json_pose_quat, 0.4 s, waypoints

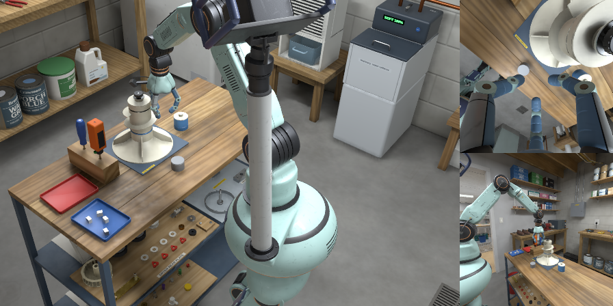R 454 -220 1003, 0 0 -100, 5 -100 0, 45, tips 0 -31 146, 26 15 146, -26 15 146. Base. Camera -331 1098 2045, 29 -72 -63, -92 -40 3
{"arm": {"position": [0.454, -0.220, 1.003], "rotation": [0.000, 1.000, 0.027, 0.001], "gripper": 0.045, "thumb": [0.000, -0.031, 0.146], "index": [0.026, 0.015, 0.146], "middle": [-0.026, 0.015, 0.146]}, "base": [0.000, 0.000, 0.000]}

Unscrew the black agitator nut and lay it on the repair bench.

{"arm": {"position": [0.494, -0.232, 1.050], "rotation": [0.001, 0.911, -0.412, 0.001], "gripper": 0.050, "thumb": [0.000, -0.033, 0.147], "index": [0.029, 0.016, 0.147], "middle": [-0.028, 0.017, 0.147]}}
